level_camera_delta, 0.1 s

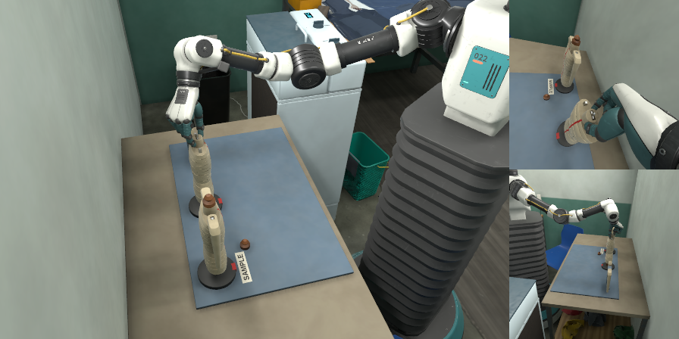R -156 700 878, 18 98 -6, -39 2 -92, 14, tips 15 26 124, 15 66 125, 7 45 63, -10 43 55, -22 42 51. Base. Camera 979, 0 68 73, 100 0 0

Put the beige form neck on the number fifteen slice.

R499499500500500500486t500507498i500494498m500500500r500500500l500499501 B500500500
